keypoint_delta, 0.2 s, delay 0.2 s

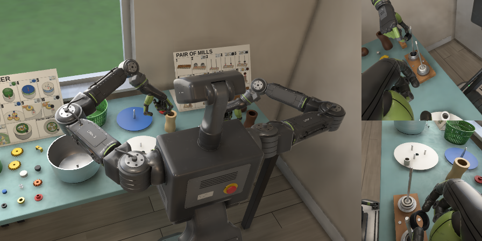R 261 941 1001, -7 90 -42, -99 1 17, 16, tips 17 25 107, 17 67 108, 6 45 62, -10 42 56, -22 42 51. L -38 860 962, 7 90 -42, -98 -1 -19, 26, tips 17 -19 106, 16 -75 108, 6 -44 74, -10 -40 66, -21 -39 59. Base. Camera 1079, 4 67 74, 100 -6 0

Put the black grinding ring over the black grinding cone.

R503573499484500503514500498t500505497i501493497m500500500r500501500l500500500 L500500500504500501495500500i500500499m500500500r500500500l500500500 B500500500
